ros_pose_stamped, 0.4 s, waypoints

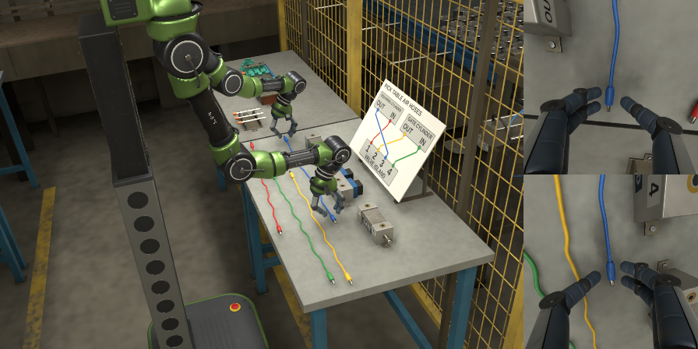R 494 -158 898, 20 -1 -98, 98 -3 20, 27, tips 0 -22 145, 12 22 147, -12 22 147. L 515 421 899, 7 0 -100, -100 3 -7, 26, tips 0 22 145, 12 -21 146, -12 -21 146. Base. Camera -26 -1524 2003, 18 82 -54, 96 -26 -9
right_pose: {position: {x: 0.4943, y: -0.1584, z: 0.8983}, orientation: {x: 0.714, y: 0.692, z: 0.071, w: 0.073}}
right_gripper: {position: 0.0269}
right_thumb: {thumb_x: 0.0000, thumb_y: -0.0224, thumb_z: 0.1453}
right_index: {index_x: 0.0115, index_y: 0.0216, index_z: 0.1467}
right_middle: {middle_x: -0.0115, middle_y: 0.0216, middle_z: 0.1467}
left_pose: {position: {x: 0.5146, y: 0.4205, z: 0.8990}, orientation: {x: -0.695, y: 0.719, z: -0.024, w: 0.023}}
left_gripper: {position: 0.0261}
left_thumb: {thumb_x: 0.0000, thumb_y: 0.0222, thumb_z: 0.1451}
left_index: {index_x: 0.0115, index_y: -0.0209, index_z: 0.1461}
left_middle: {middle_x: -0.0115, middle_y: -0.0209, middle_z: 0.1461}
base: {forward: 0.0000, left: 0.0000, turn_left: 0.000}

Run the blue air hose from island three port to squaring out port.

right_pose: {position: {x: 0.4987, y: -0.1585, z: 0.8745}, orientation: {x: 0.718, y: 0.696, z: 0.024, w: 0.024}}
right_gripper: {position: 0.0194}
right_thumb: {thumb_x: 0.0000, thumb_y: -0.0184, thumb_z: 0.1453}
right_index: {index_x: 0.0115, index_y: 0.0171, index_z: 0.1467}
right_middle: {middle_x: -0.0115, middle_y: 0.0171, middle_z: 0.1467}
left_pose: {position: {x: 0.5172, y: 0.4210, z: 0.8745}, orientation: {x: -0.693, y: 0.720, z: -0.024, w: 0.023}}
left_gripper: {position: 0.0202}
left_thumb: {thumb_x: 0.0000, thumb_y: 0.0187, thumb_z: 0.1451}
left_index: {index_x: 0.0115, index_y: -0.0174, index_z: 0.1461}
left_middle: {middle_x: -0.0115, middle_y: -0.0174, middle_z: 0.1461}
base: {forward: 0.0001, left: 0.0000, turn_left: 0.000}
